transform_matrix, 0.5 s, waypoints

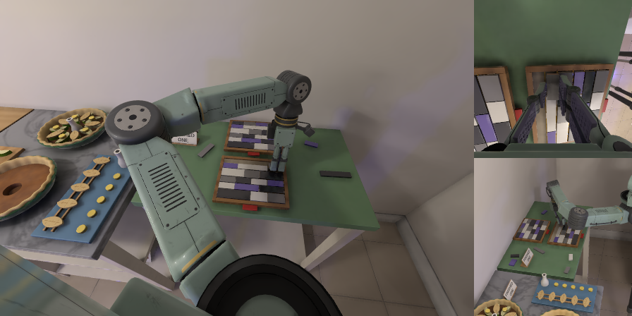R 647 50 849, -17 -5 -98, -95 -26 18, 21. Base. Head 22 48. Camera 229 29 1314, 62 25 -74, 37 -93 0
matrix: 0.264 -0.949 -0.171 0.647 -0.965 -0.259 -0.052 0.050 0.006 0.178 -0.984 0.849; gripper: 0.021
base: 0.000 0.000 0.000
head: 0.377 0.838

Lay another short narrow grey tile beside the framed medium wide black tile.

matrix: 0.264 -0.949 -0.173 0.647 -0.965 -0.259 -0.047 0.052 0.000 0.179 -0.984 0.845; gripper: 0.016
